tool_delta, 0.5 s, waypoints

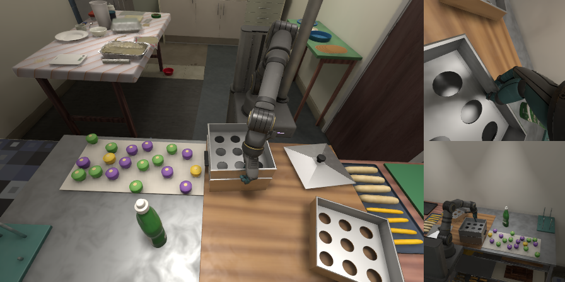R 131 557 369, -23 92 31, 12 35 -93, 0, tips 12 34 104, 19 45 105, 7 45 105. Base. Camera 1554, 3 73 68, 100 -4 0

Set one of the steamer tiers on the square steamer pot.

R500500500501500500512t500491500i501507501m498507500
